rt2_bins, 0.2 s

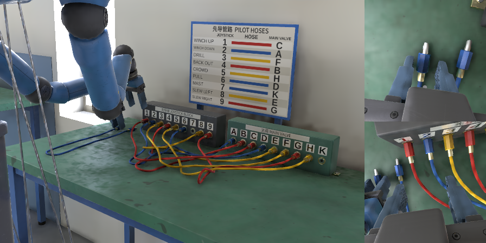R 651 -108 141, 32 -12 -94, -34 -94 0, 60. L 703 8 25, 33 -11 -94, -32 -95 0, 34. Base. Camera -868 -783 495, 92 29 -25, 31 -95 2

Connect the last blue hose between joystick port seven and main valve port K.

0 128 128 128 128 128 128 93 128 128 124 128 128 128 162 128 128 128
